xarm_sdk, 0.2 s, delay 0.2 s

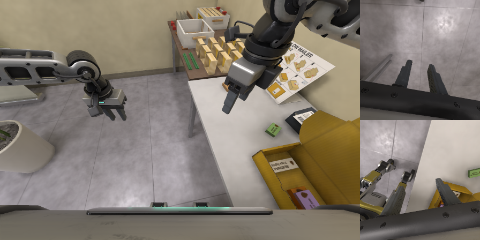R 344 -151 302, 0 0 -100, 64 -77 0, 66. L 399 240 162, 0 0 -100, 0 100 0, 34. Base. Head 0 54. Camera 112 0 541, 58 0 -81, 0 -100 0
right.set_servo_cartesian([344.0, -151.0, 302.0, 179.9, 0.0, 39.9])
right.set_gripper_position(509)
left.set_servo_cartesian([399.4, 239.8, 161.6, 180.0, 0.1, 180.0])
left.set_gripper_position(261)
base.move(0.0, 0.0, 0.0)
head.move(-0.1, 54.3)

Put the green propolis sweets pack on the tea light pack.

right.set_servo_cartesian([344.6, -150.9, 301.7, 180.0, 0.1, 39.9])
left.set_servo_cartesian([400.3, 239.7, 161.3, 180.0, 0.1, 180.0])
base.move(91.6, -5.6, -6.7)
